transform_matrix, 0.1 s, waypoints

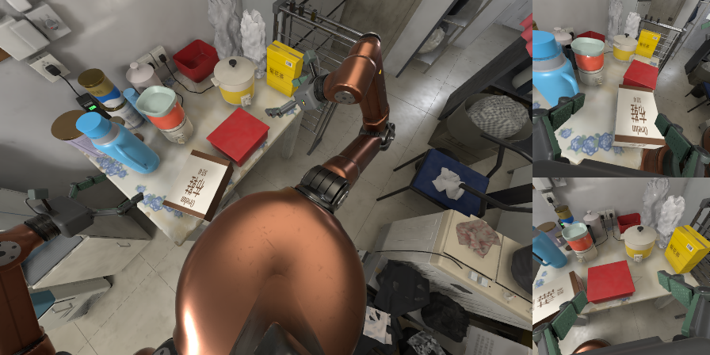R 333 -456 399, 74 -8 -67, -1 -99 10, 138. L 554 96 326, 20 -79 -58, -97 -22 -4, 138. Camera 75 -44 874, 22 -29 -93, -79 -62 0
right matrix: 0.671 -0.013 0.741 0.333 0.065 -0.995 -0.077 -0.456 0.739 0.100 -0.667 0.399; gripper: 0.138
left matrix: 0.092 -0.975 0.203 0.554 -0.577 -0.218 -0.787 0.096 0.811 -0.045 -0.583 0.326; gripper: 0.138

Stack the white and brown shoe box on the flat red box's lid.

right gripper: 0.098
left gripper: 0.098
